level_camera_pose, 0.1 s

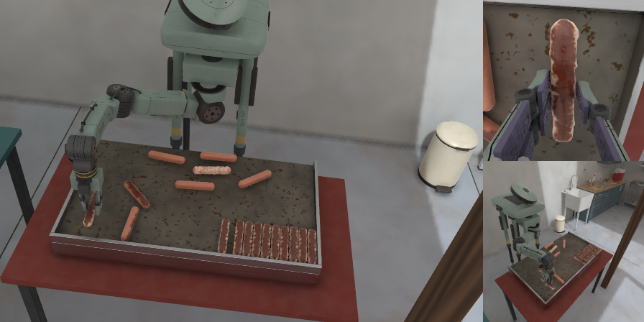R -365 1208 1059, 0 100 0, -100 0 3, 28. Base. Camera 1284, 6 68 73, 100 -9 0
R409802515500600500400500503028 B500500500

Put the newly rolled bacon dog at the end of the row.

R422800514500600500400500504025
